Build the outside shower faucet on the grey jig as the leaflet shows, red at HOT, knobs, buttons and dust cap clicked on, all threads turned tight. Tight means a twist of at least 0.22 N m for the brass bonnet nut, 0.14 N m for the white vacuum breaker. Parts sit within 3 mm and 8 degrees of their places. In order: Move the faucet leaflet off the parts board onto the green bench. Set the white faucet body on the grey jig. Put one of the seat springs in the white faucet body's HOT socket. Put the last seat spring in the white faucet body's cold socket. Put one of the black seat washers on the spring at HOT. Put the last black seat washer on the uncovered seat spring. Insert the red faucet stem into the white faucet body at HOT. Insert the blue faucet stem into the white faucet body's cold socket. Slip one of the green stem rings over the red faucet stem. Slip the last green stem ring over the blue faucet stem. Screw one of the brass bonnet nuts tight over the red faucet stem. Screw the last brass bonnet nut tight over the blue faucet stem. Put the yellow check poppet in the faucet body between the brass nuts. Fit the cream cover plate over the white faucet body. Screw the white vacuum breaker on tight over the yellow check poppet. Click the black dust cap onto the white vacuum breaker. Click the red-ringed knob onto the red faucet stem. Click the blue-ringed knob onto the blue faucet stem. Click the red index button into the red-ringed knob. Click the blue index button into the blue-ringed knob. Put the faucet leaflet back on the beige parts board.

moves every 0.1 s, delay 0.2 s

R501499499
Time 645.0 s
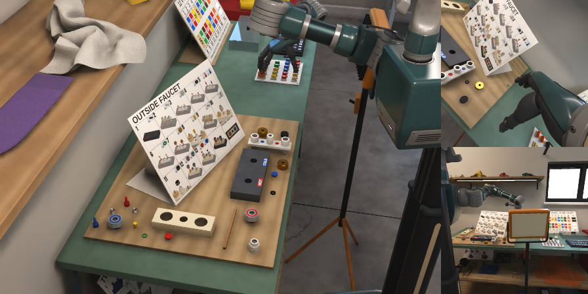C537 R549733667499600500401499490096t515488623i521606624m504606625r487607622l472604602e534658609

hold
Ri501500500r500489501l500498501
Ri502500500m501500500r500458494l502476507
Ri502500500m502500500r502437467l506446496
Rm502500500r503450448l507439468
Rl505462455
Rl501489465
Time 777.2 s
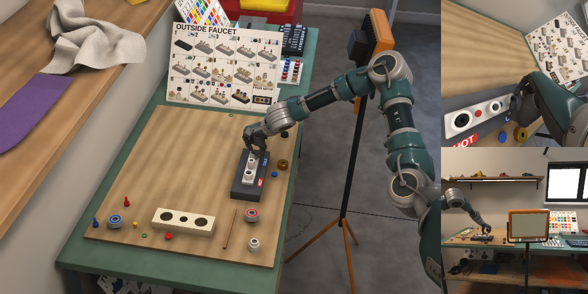C537 R525770597500600500446500584007t517530607i518561607m506544564r490541556l478541551e611679564

R501492498
R500483498
R500478499t500502500m500500505r500498502l500500503
R500479499m500500506r500499506l501499503
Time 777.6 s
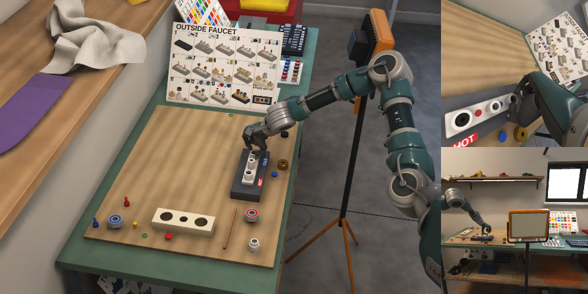C537 R526768597500600500446500584012t517527607i518564608m506544564r490541556l478541551e612678563

R500486499t500502500m500500506l501498506
Rm500500506r500500504l501499504
Rr500500502l500500503
Rm500500503r500500502l500500502
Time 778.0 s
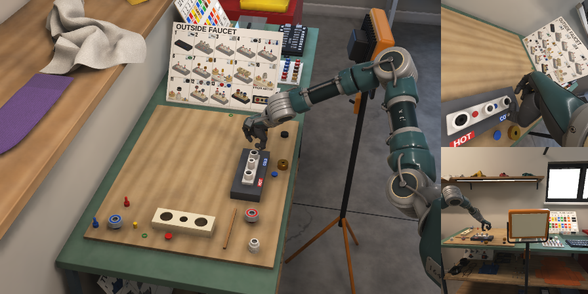C537 R526761597500600500446500584010t518529607i518564608m506544570r490540562l478539556e614675562

Rr500500502
Rr500500502
Rr500500502l501500501
hold
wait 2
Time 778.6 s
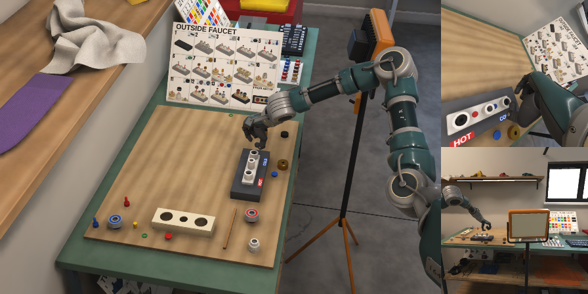C537 R525761597500600500446500584010t517529607i518564608m506544574r490540566l479539559e614675562

R499499499501498500500
R495498500503495500500
R490497501505492500500
R485496502507489501500e495508504
R481495502509486501500e495511505
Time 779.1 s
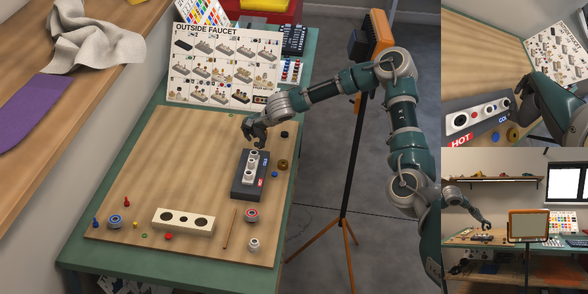C537 R524761597500600503441498581010t517529607i518564608m506544574r490540566l479539559e613676562

R477494502511482501500e493511505
R473492502514479500500e491511505
R469490502516476500500e490514506
R466488500519473500500e489515506
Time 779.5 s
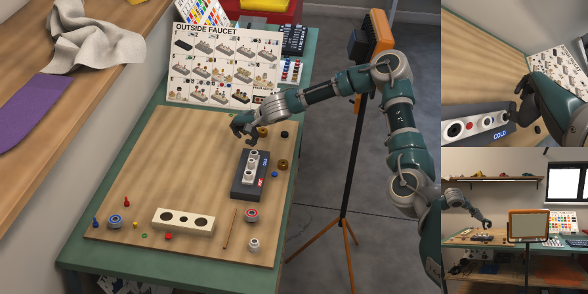C537 R514758599497598518424486564010t517529607i518564608m506544574r490540566l479539559e611679564

R463486498522470500500e488515505
R460484496526468500500e486516505
R457482493529467500500e485517505
R456480489532466500500e484518505
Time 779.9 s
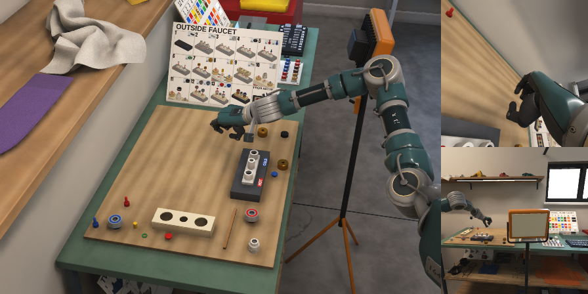C537 R499753600485589542406473522010t518529607i518564608m506544574r490540566l479539559e607684566

R455479485535465500500e483521505
R455478481539464500500e482521504
R456477477542464500500e480519502
R457477471545464500500e479520501
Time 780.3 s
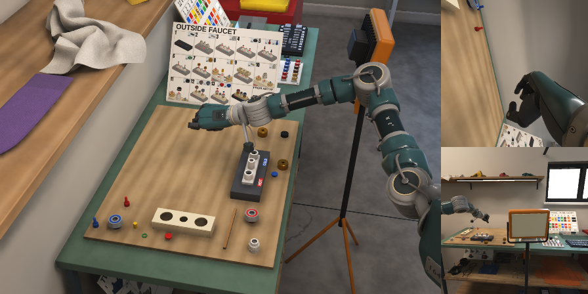C537 R480743596457562566410477463010t518529607i518564608m506544574r490540566l479539559e601691567

R459478467547464501500
R462480463550464502500
R465483460552465502500
R468486457554466503500
